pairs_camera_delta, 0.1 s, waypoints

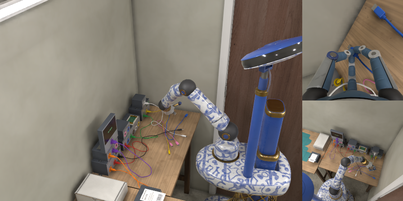R 143 75 2284, 24 18 95, -17 98 -14, 3, tips 0 -4 144, 12 4 146, -12 4 146. Base. Camera 2189, -4 -84 -54

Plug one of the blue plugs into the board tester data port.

position x=+5 y=+3 z=+1 grip=-1 thumb thumb_x=+0 thumb_y=+10 thumb_z=-6 index index_x=-21 index_y=-9 index_z=-13 middle middle_x=+20 middle_y=-9 middle_z=-12 | base forward=+0 left=+0 turn_left=+0.0
